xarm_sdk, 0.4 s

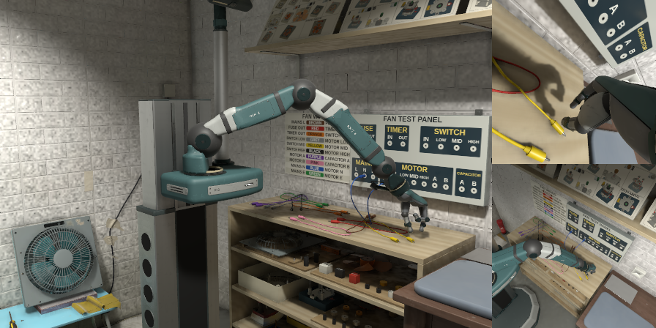R 520 520 41, 15 -8 -99, 49 87 0, 13, tips 15 27 124, 15 66 125, 7 43 74. Base. Camera 1189 -856 457, -73 67 -14, 68 74 -1
arm.set_servo_cartesian([520.5, 519.9, 41.4, 179.8, 9.6, 150.4])
arm.set_gripper_position(111)
arm.move_thumb(15.3, 27.2, 124.2)
arm.move_index(15.0, 66.4, 125.2)
arm.move_middle(6.6, 43.2, 74.2)
base.move(0.0, 0.0, 0.0)

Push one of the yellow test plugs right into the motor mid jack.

arm.set_servo_cartesian([514.3, 497.9, 15.7, 179.8, 9.6, 149.4])
arm.set_gripper_position(113)
arm.move_thumb(16.0, 27.0, 124.3)
arm.move_index(14.8, 66.0, 125.1)
arm.move_middle(6.5, 43.3, 74.4)
base.move(-0.1, 0.0, 0.0)
